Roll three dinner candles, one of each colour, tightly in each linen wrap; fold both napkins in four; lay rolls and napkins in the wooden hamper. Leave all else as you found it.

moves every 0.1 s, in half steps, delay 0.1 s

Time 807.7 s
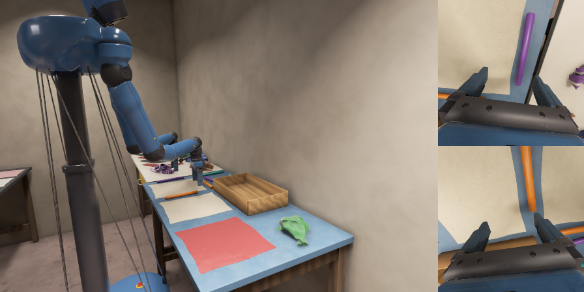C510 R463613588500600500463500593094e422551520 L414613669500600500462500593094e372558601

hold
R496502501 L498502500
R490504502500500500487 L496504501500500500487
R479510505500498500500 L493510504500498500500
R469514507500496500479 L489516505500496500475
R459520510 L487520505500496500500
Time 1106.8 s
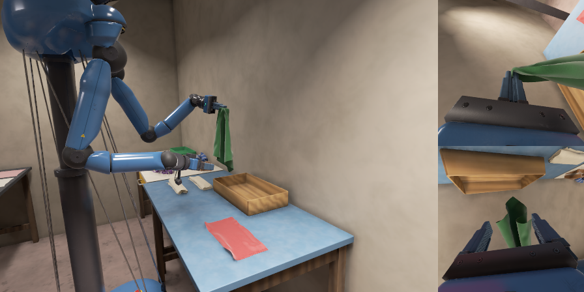C510 R479575534561531573423500564085e374540456 L506507569575521438484598513002e399539584

R491500506 L494500510500476498500
R491500504 L496502509500476500500
R491498504 L496502509500474500500
R491498506 L494500510500474500500
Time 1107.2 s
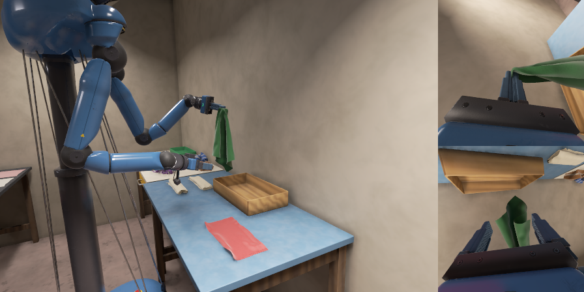C510 R478575535561531573423500564085e374540455 L505508571584521451482598511002e393542580

R493500506 L492500510500476500500
R493500506 L494500510500476500500
R491500506 L494502510500476500500
R491498504 L494502510500476500500
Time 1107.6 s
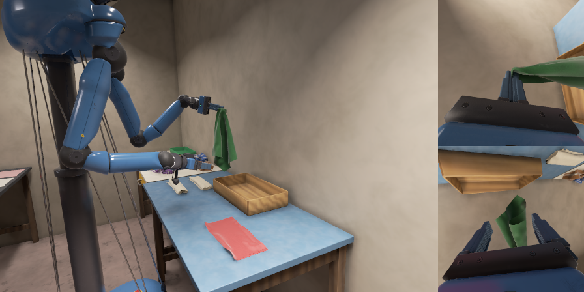C510 R476575536561531573423500564085e374539453 L504508573593521470480598507002e387544577

R493498504 L493502512500474500500
R491500506 L492500510500474500500
R492500508 L492500510500476500500
R493500506 L493500512500476500500
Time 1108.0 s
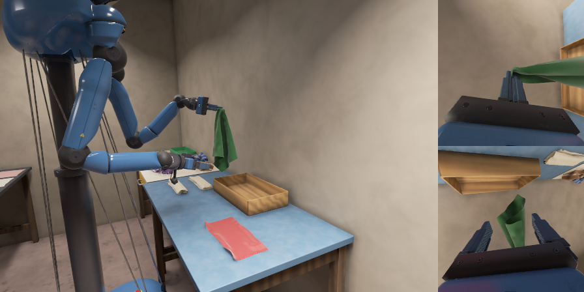C510 R474575538561531573423500564085e374539451 L502508576597521488479598503002e383545574

R494500508 L493502514500476500500
R494500508 L493502512500476500500
R494500508 L493502512500474498500
R494502508500498500500 L493502514500474498500
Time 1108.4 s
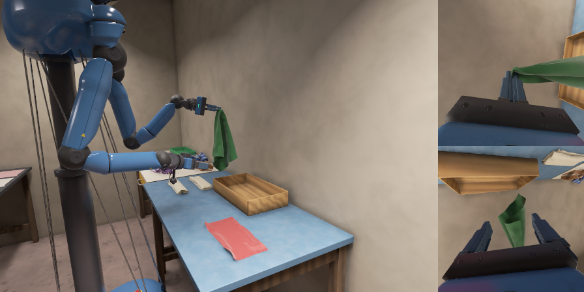C510 R473575539561531573423500564085e375539449 L500509578598521506479598499002e380546572

R492502508 L493502514500476500500
R492500510 L493502514500476502500
R494500510 L493502514500476500500
R494500510500498500500 L493502514500474500500
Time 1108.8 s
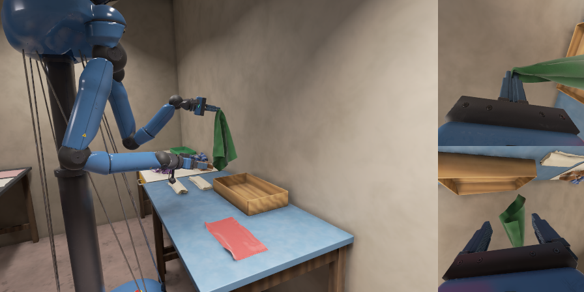C510 R471575541561531573423500563085e376539448 L499509581595521522480598495002e380546571

R494500508 L493504514500474500500
R494500508 L493502512500476500500
R494502510 L491502512500476500500
R494502510500498500500 L489502513500474500500
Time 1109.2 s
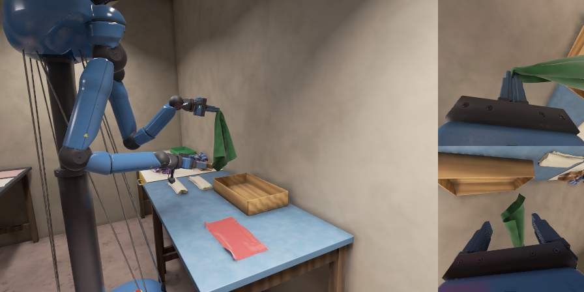C510 R470575543560531574422500563085e377539447 L497510584589520542482598491002e381545569

R492500510 L491502512500474500500
R492500508 L491502512500476500500
R494500508 L493502512500478500500
R496502507500498500500 L492502510500480500500
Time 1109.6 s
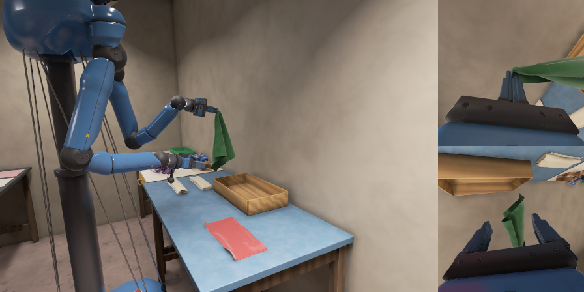C510 R468576545559531574422500562085e379539446 L495511587579520557484598488002e384545567

R496500507 L492502510500482500500
R497500505 L494500508500486500500
R497500503 L497500503500492500500
L499500502498494500500
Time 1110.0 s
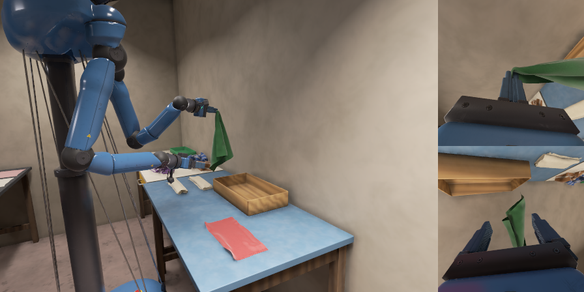C510 R468576546559531575421500562085e380540445 L494511589572520567485598486002e387544566

hold
L498500500500500500500
hold
hold
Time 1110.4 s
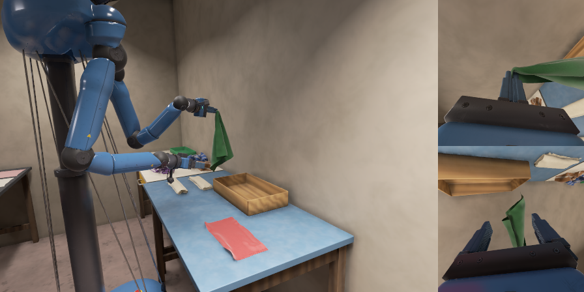C510 R468576546559531575421500562085e380540445 L493511589571521568485598485002e388544566

hold
hold
hold
hold
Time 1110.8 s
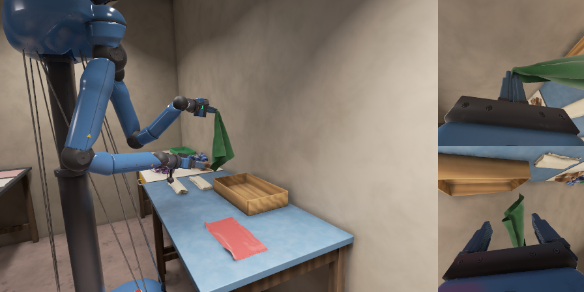C510 R467576546559531575421500562085e380540445 L493511589571521568485598486002e387544566

hold
hold
hold
hold
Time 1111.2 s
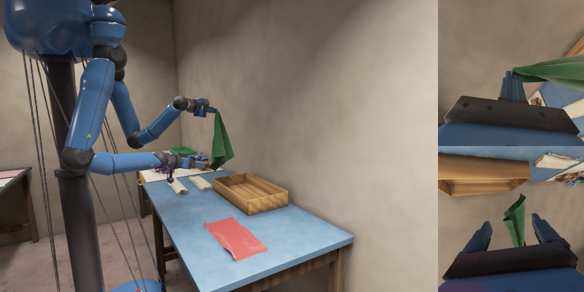C510 R468576546559531575421500562085e380540445 L493511589571521568485598486002e387544566

hold
hold
hold
hold
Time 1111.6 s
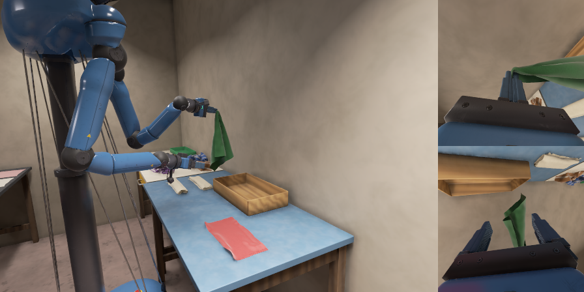C510 R468576546559531575421500562085e380540445 L493511589571521568485598486002e387544566

hold
hold
hold
hold
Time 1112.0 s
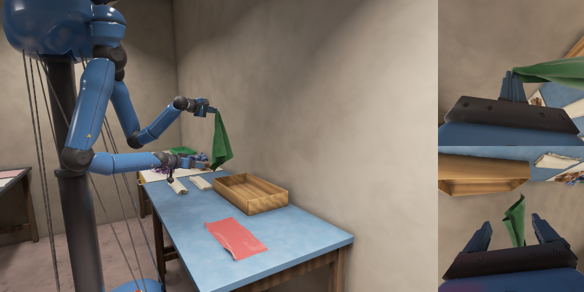C510 R468576546559531575421500562085e380540445 L493511589571521568485598486002e387544566

hold
hold
hold
hold
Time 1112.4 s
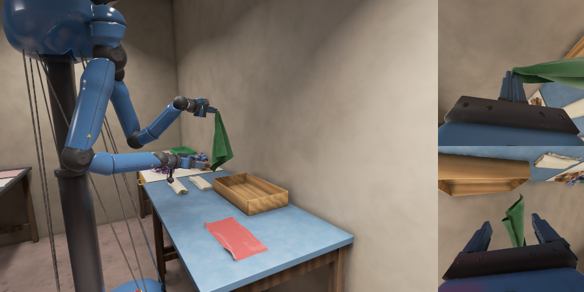C510 R468576546559531575421500562085e380540445 L493511589571521568485598486002e387544566

hold
hold
hold
hold
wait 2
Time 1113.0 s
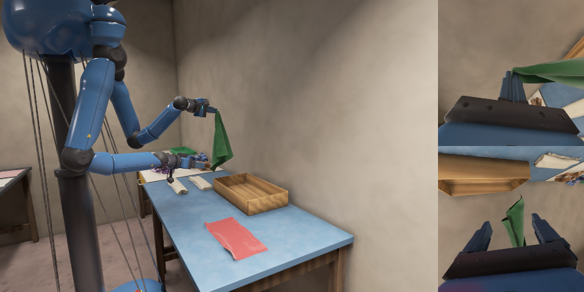C510 R468576546559531575421500562085e380540445 L493511589571521568485598486002e387544566

hold
hold
hold
hold
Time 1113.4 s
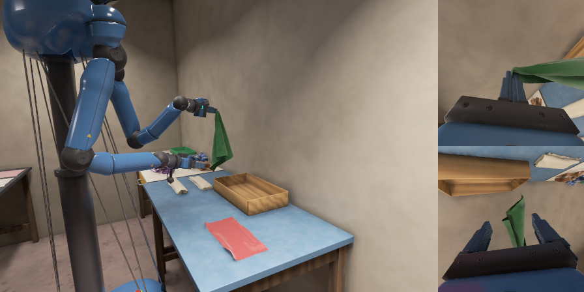C510 R468576546559531575421500562085e380540445 L493511589571521568485598486002e387544566

hold
hold
hold
hold
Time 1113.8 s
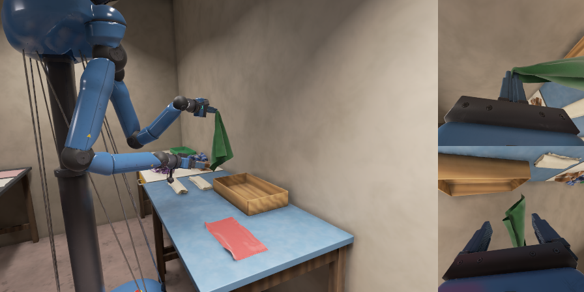C510 R468576546559531575421500562085e380540445 L493511589571521568485598486002e387544566

hold
hold
hold
hold
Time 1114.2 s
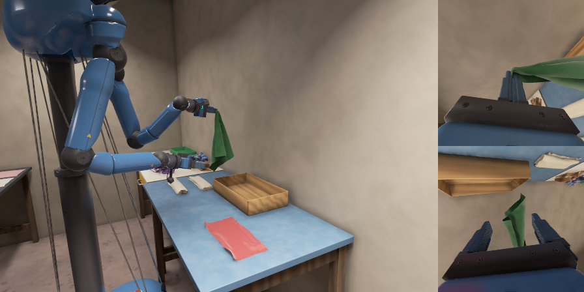C510 R468576546559531575421500562085e380540445 L493511589571521568485598486002e387544566

hold
hold
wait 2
R500498502500502500500 L500498500498498500500
R503498503500502500496 L500498500498496499500
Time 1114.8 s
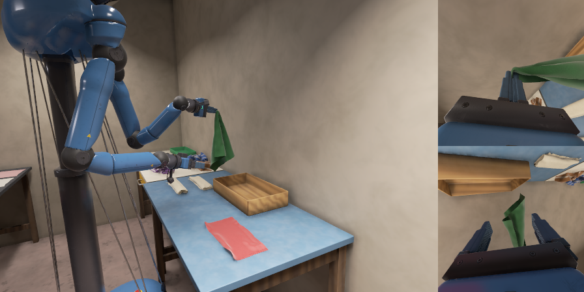C510 R468576546559531575421500562085e380540445 L493511589571521568485598486002e387544566

R506496507500504500500 L502500500495492495500
R508496508500508502494 L500500500490490494500
R509494510499510502500 L500498500488488494500
R512492509498512500495 L500498500488486493500
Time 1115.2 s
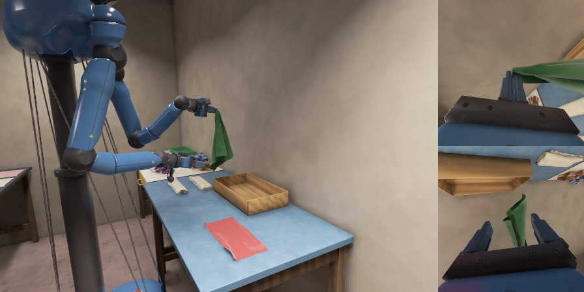C510 R469575548561531573423500564079e382540445 L493511589568522570489597480002e390543565

R513490511500514500500 L500500500488484493500
R513490511500514502496 L500500500488484493500
R513490511500514502500 L500498500488484493500
R513490511500512500496 L500498500488484493500
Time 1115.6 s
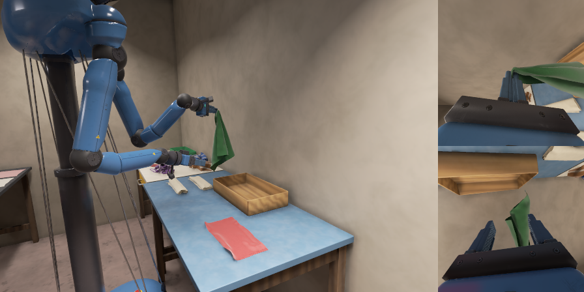C510 R471574550568532566430500571070e387541446 L493511589561525576497596471002e394541563

R512492509498512500500 L500500500486486493500
R513490511499512502497 L498500500486486493500
R513490511500512500500 L498500500488484493500
R511492512500514500496 L500498500488484493500
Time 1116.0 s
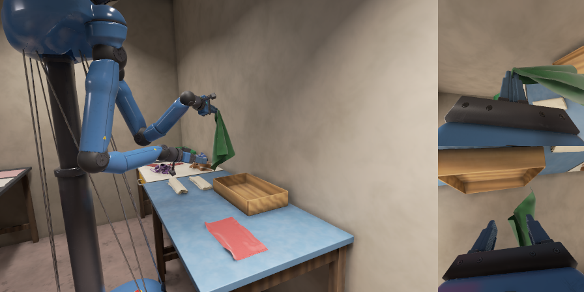C510 R474571552573533559437500578063e391543449 L493511589553530579506592462002e399539561

R511492512499514502500 L502500500488484491500
R511490512499512502496 L500500500488484491500
R510492508500510500500 L500500498488486494500
R508492506500510500500 L500498498490490494500
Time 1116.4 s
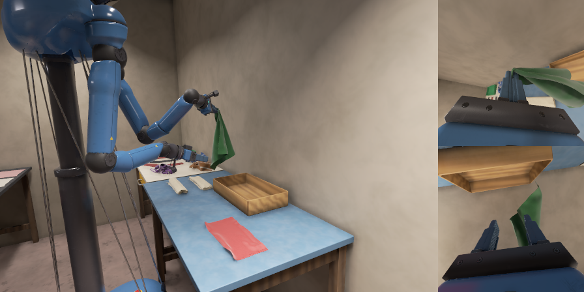C510 R477570555579534552445500584055e396545453 L494511589545534583517588455002e404537560

R505494505 L500498500493492496500
R503498503500504500500 L498500500495494497500
hold
R500498502
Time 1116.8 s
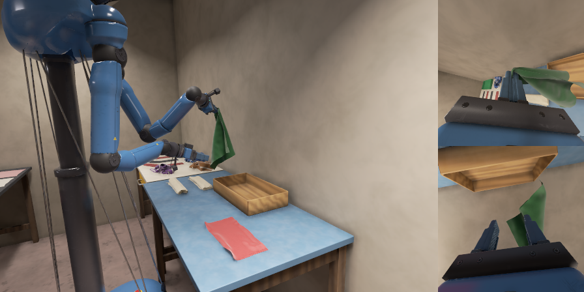C510 R478569556581534547450500586055e397545456 L494511589541537583523584451002e407535559

hold
R500500500
hold
hold
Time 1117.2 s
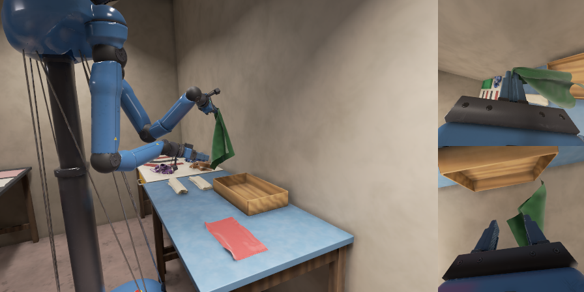C510 R478569556581534547450500587055e398545456 L493511589541537583523584451002e407535559

hold
hold
hold
hold
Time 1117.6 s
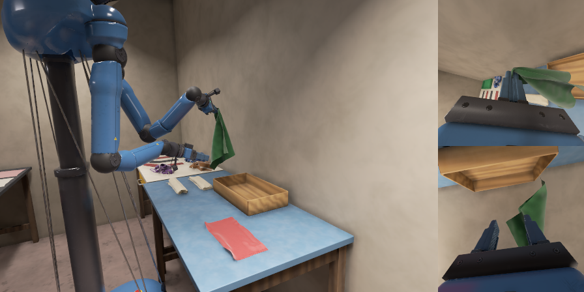C510 R478569556581534547450500587055e397545456 L493511589541537583523584451002e407535559

L500498500
hold
hold
hold
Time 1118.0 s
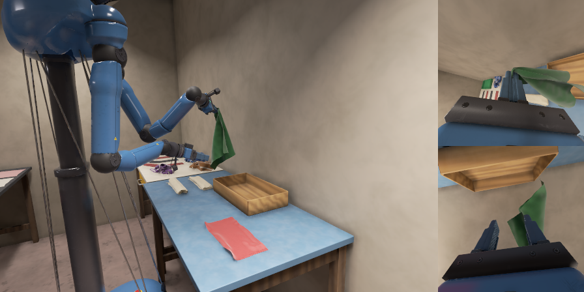C510 R478569556581534547450500587055e397545456 L493511589541537583523584451002e407535559

hold
hold
hold
hold
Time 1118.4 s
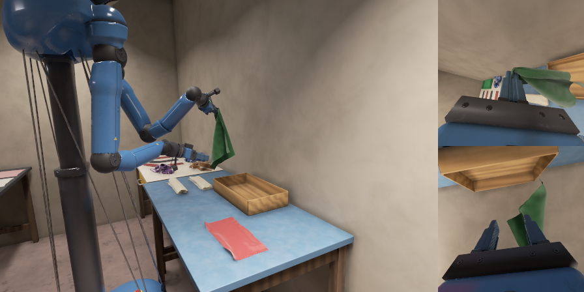C510 R478569556581534547450500587055e397545456 L493511589541537583523584451002e407535559

hold
hold
hold
hold
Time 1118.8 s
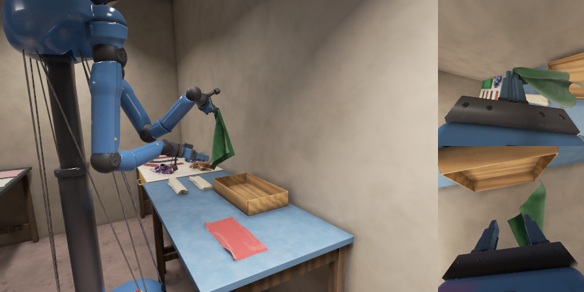C510 R478569556581534547450500587055e397545456 L493511589541537583523584451002e407535559

hold
hold
hold
hold
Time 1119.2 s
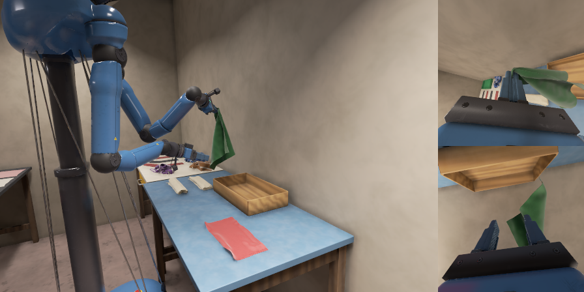C510 R478569556581534547450500587055e397545456 L493511589541537583523584451002e407535559

hold
hold
hold
hold
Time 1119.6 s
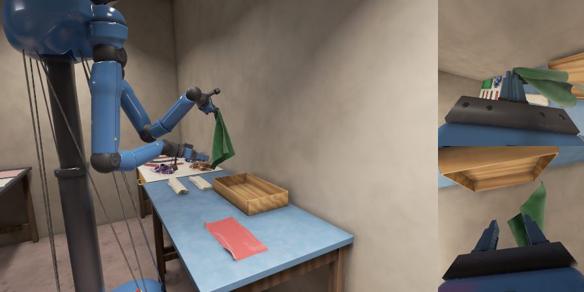C510 R478569556581534547450500587055e397545456 L493511589541537583523584451002e407535559

hold
hold
hold
hold
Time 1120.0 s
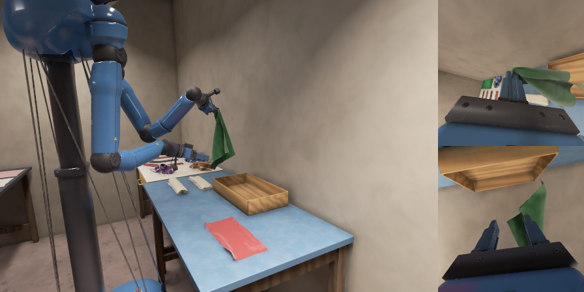C510 R478569556581534547450500587055e397545456 L493511589541537583523584451002e407535559

hold
hold
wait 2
R502498500500498498500
R506496501498494499500
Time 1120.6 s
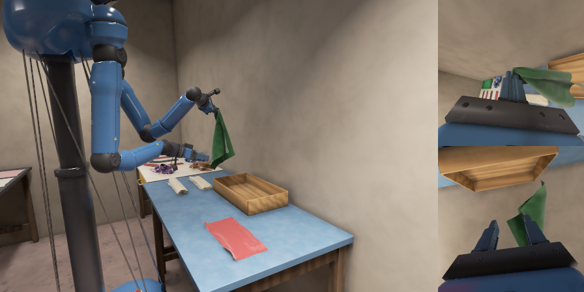C510 R478569556581534547450500587055e397545456 L493511589541537583523584451002e407535559

R513496501497488497500
R518494500496484493497
R522492499496480491500
R524490498496476491500
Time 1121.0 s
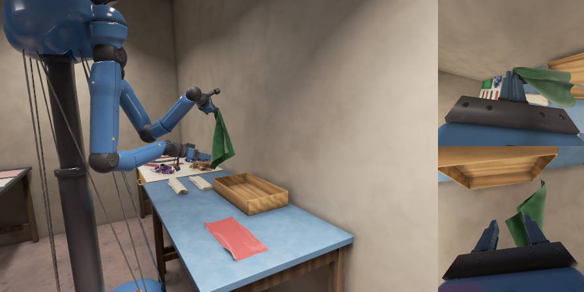C510 R481568556578532553443503582055e396545456 L493511589541537583523584451002e407535559

R524490498496476491500
R524490498496478491496
R522490499496480491500
R520490499496480491500
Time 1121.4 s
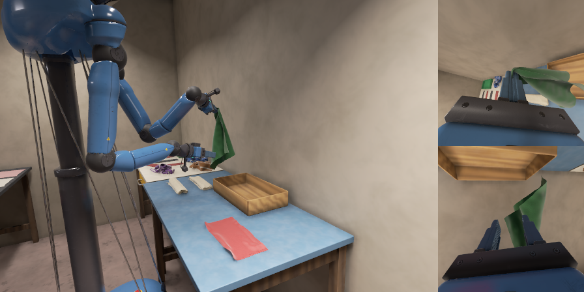C510 R486566556570529565430510571048e393545458 L493511589541537583523584451002e407535559

R520492499494480491500
R522492499494478491500
R525490500495476489497
R525488500495474489500
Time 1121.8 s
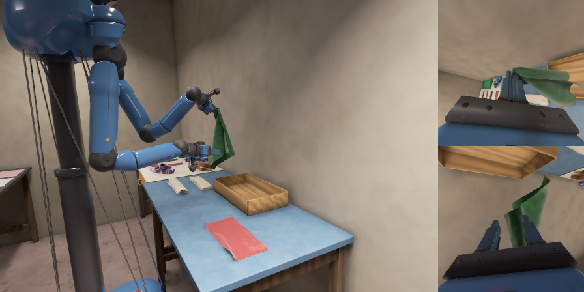C510 R491564556561528574421517559048e393546462 L493511589541537583523584451002e407535559

R525490500495474489500
R525490500495476489500
R523492503496478491497
R520496508496482493500
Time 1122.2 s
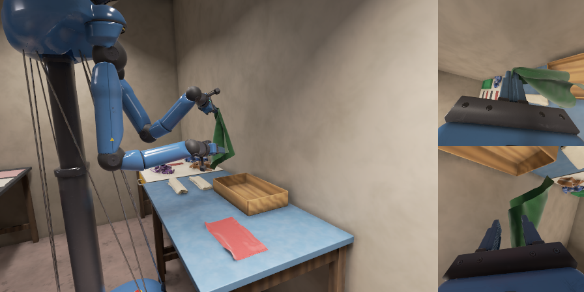C510 R497562556548526584413526542045e399547468 L493511589541537583523584451002e407535559

R520500516496486493500
R520504526497492497500
R518508535498496499500
R518510541
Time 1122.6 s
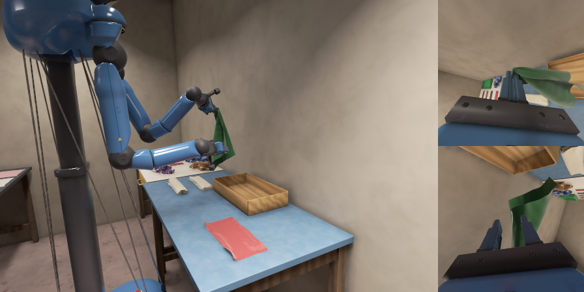C510 R502562559540526588411531532042e406547473 L494511589541537583523584451002e407535559

R517512539500500500500
R514510536
R513508528
R508506519
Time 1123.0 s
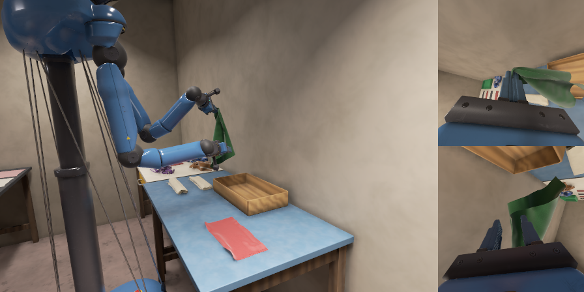C510 R506564568540526588410532531042e413546476 L494511589541537583523584451002e407535559

R505502511
hold
hold
hold
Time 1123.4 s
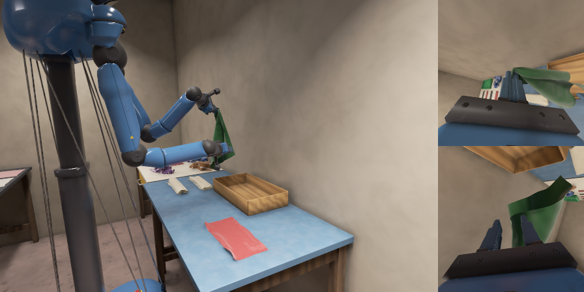C510 R507565571540526588410532531042e415546478 L494511589541537583523584451002e407535559

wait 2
R500500502500500500486
R501498504500500500472
R501498506
R501498506500500500460
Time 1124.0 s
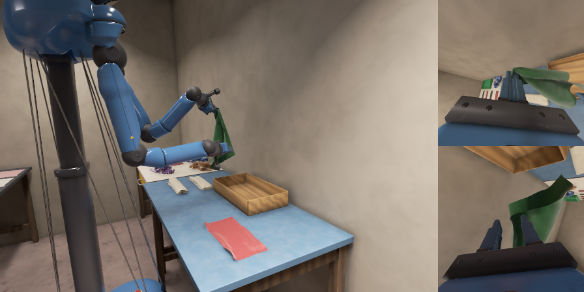C510 R507565571540526588410532531042e416546478 L494511589541537583523584451002e407535559

R501498504500500500460
R501498504
hold
hold
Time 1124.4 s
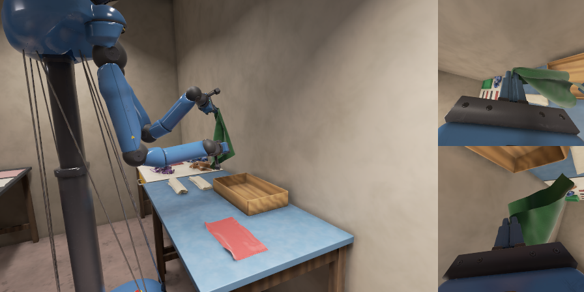C510 R508565572540526588410532531006e416546479 L493511589541537583523584451002e407535559

hold
hold
hold
hold
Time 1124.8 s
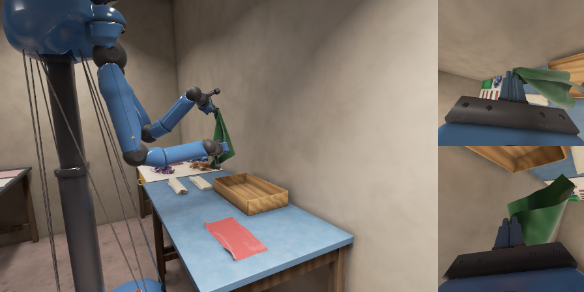C510 R508565572540526588410532531006e416546479 L493511589541537583523584451002e407535559

hold
hold
hold
hold
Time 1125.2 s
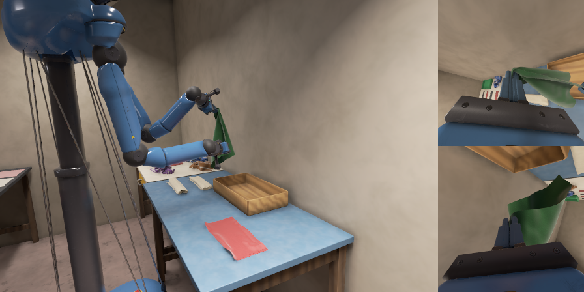C510 R508565572540526588410532531006e416546479 L494511589541537583523584451002e407535559

hold
hold
hold
hold
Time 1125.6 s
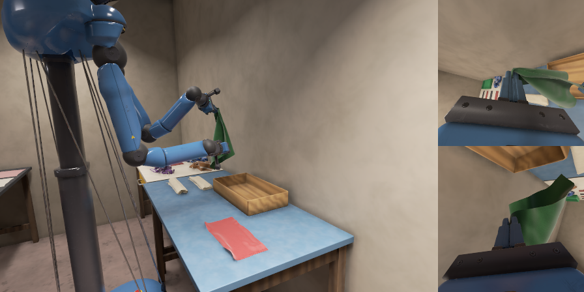C510 R508565572540526588410532531006e416546479 L493511589541537583523584451002e407535559

hold
hold
hold
hold
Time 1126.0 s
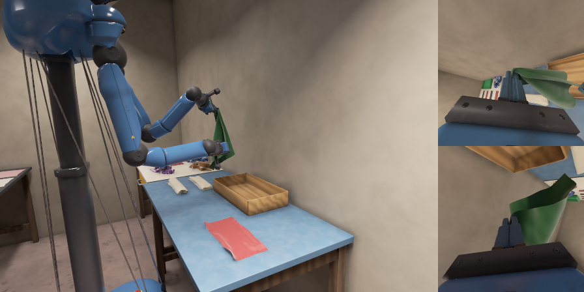C510 R508565572540526588410532531006e416546479 L493511589541537583523584451002e407535559

hold
hold
hold
hold
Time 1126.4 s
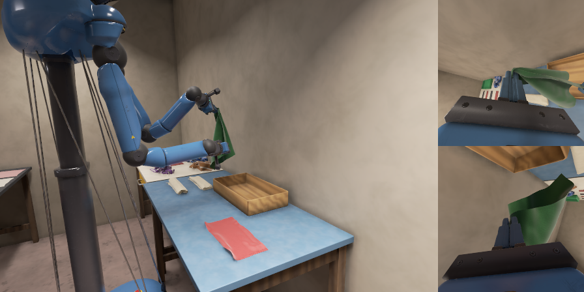C510 R508565572539526588410532531006e416546479 L494511589541537583523584451002e407535559

hold
hold
hold
hold
